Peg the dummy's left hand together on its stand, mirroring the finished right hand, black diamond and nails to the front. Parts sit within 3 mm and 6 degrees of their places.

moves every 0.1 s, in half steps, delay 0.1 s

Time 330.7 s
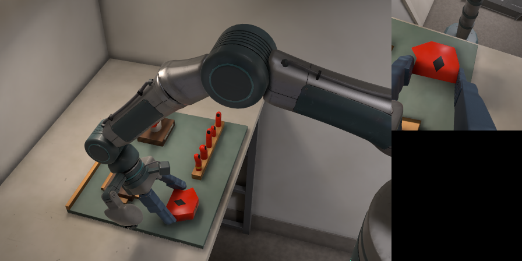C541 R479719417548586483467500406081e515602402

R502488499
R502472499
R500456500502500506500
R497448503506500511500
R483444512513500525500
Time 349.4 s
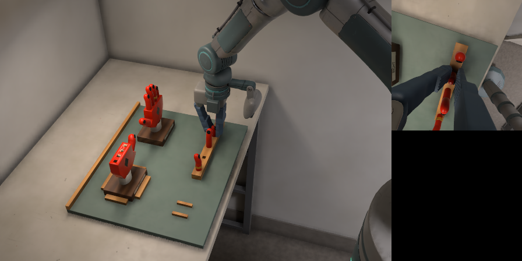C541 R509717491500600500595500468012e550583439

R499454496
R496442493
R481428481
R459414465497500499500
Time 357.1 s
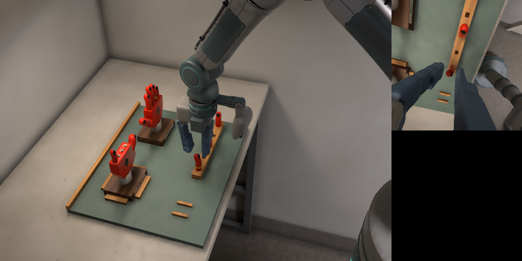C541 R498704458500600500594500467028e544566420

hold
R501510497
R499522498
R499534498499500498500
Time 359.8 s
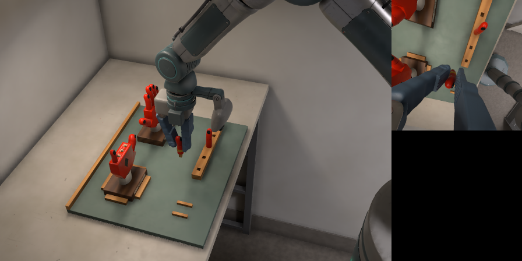C541 R482693455502600500594498467015e540566414

R394438475499500498500
R394444474
R399454475
R412470477
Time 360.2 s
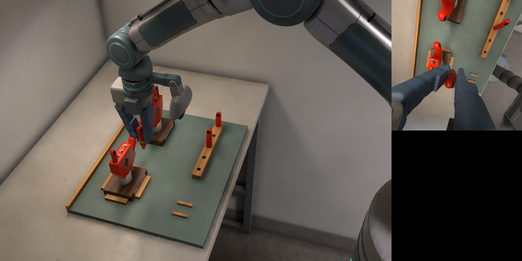C541 R460681450503600499594497467015e532573409

R433490483
R459510491503500501500
R482522496
R497522499500498500500
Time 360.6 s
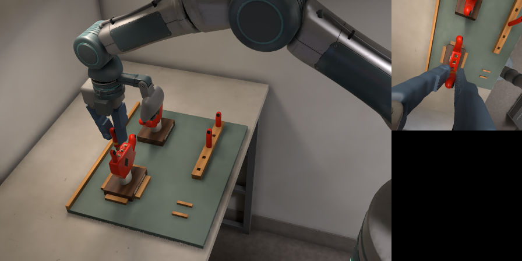C541 R449682447503600500594497467015e526581408

R502510499
hold
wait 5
R504498501
hold
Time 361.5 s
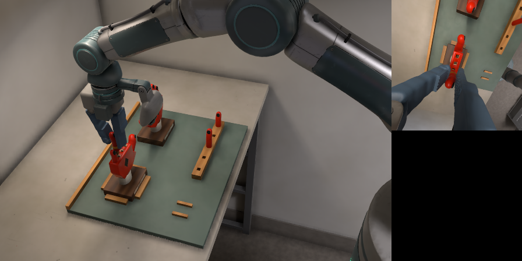C541 R449684447503600500595497468015e526582408

hold
hold
R504500499
R503502497499502498500
R503510497
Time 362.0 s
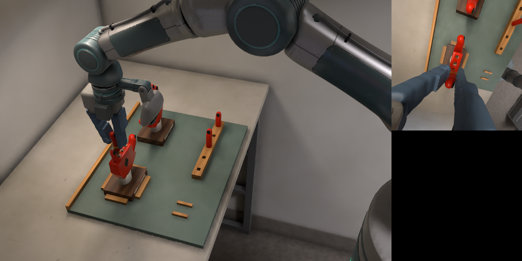C541 R450684447504600500595497468015e526582408

R501518497499500498500
R502522499
R504520499
R504512499
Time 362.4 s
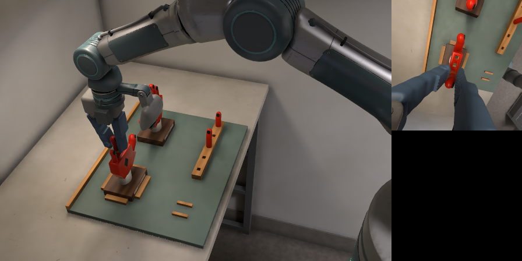C541 R449689447505600499594495468015e524585409

hold
hold
hold
R502498499500500500513
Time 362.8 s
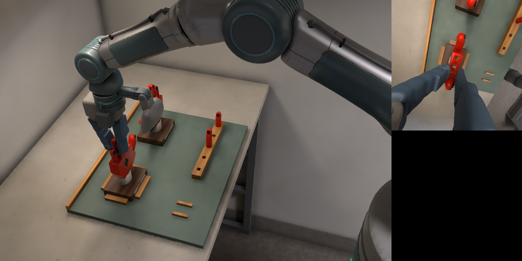C541 R450690447505600499594495468015e524586409

hold
hold
hold
R504486499
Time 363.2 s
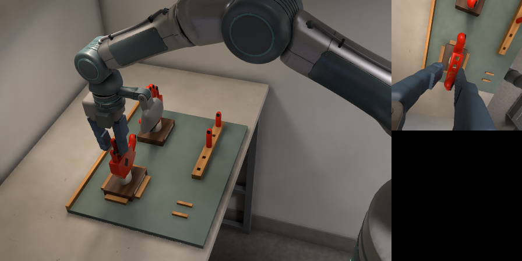C541 R449690447505600499594495468028e524586409

R506468498
R508454499501502502500
R513450502501506502500
R530458513500518500500
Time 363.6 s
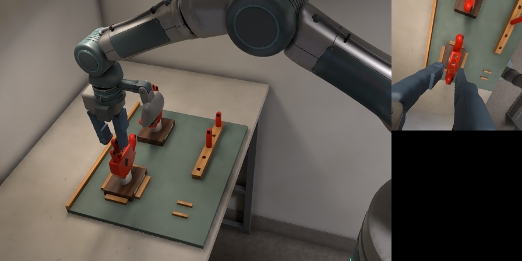C541 R451682447504600499594496466028e527580408

R557474529500534500500
R582492543501554502500
R601504553503574501500
R608514555503588501500
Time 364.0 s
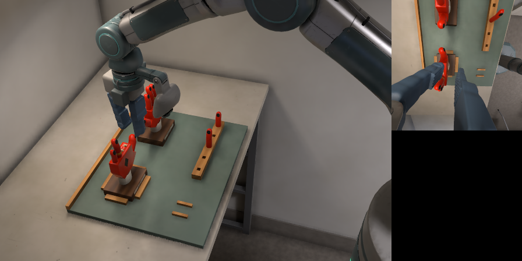C541 R466680455503600499575497434028e535570412

R604522553501594502500
R600526552503594503500
R599532553503594502500
R599538549502588501500
